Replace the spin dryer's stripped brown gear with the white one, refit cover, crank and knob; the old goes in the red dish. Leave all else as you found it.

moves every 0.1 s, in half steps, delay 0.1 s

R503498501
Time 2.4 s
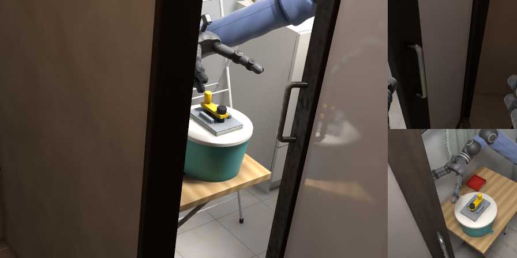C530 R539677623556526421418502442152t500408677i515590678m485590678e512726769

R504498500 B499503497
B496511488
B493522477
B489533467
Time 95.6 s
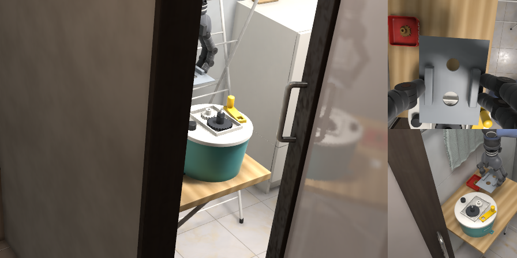C530 R521706688499600500580500559074t500451676i515548678m485548678e582597775

R572498407e487484449
R568508408e482502451
R567516411e480508448
R549534437e481518460
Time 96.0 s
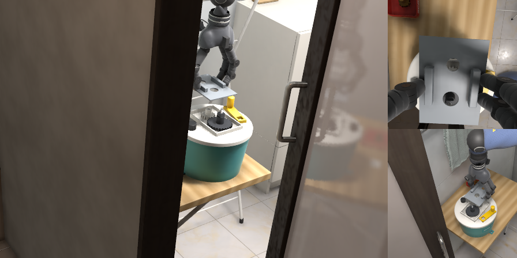C530 R535708668499600501581500559074t500451676i515548678m485548678e579594764

R526548467e482530481
R511548489e485534493
R504534499e491524499
R503516501
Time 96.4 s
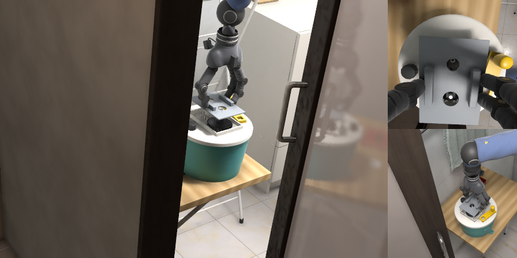C530 R539717664500600501580500559074t500451676i515548678m485548678e577598760

hold
hold
hold
hold
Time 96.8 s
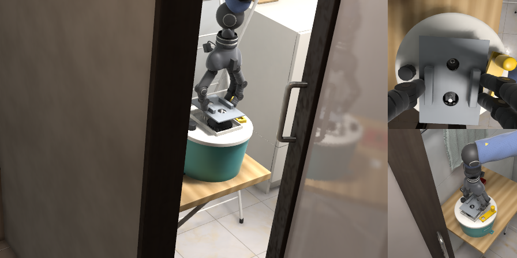C530 R539718664500600500580500559074t500451676i515548678m485548678e576600760

hold
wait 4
R502496499502498499500
R502498499
R501502497
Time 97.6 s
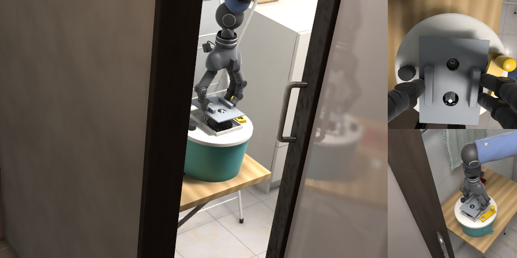C530 R538719664500600501580499560074t500451676i515548678m485548678e576599760

R502506499
R502506499
R504506499
R504506499
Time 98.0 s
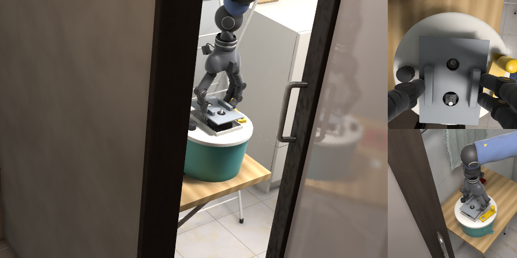C530 R538720664500600501580499560074t500451676i515548678m485548678e576600760

R504508499
R502508499
R502496499
hold
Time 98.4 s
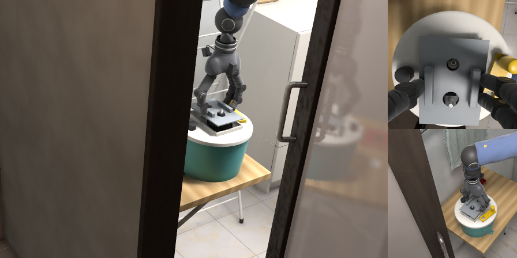C530 R538722664500600501580499560074t500451676i515548678m485548678e575601759

hold
hold
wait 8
R504494500502500499500
R504492500
